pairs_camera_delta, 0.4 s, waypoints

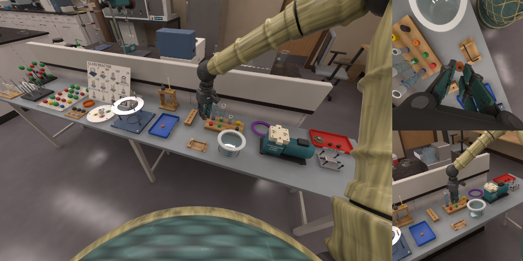R 45 -88 760, -1 69 72, -90 30 -30, 18. Base. Head 0 46. Camera 692, 0 -70 -72

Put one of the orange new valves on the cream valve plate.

position x=+151 y=+22 z=-22 rotation rx=-0.1 ry=-11.0 rz=-11.8 grip=-6 | base forward=+0 left=+0 turn_left=+0.0
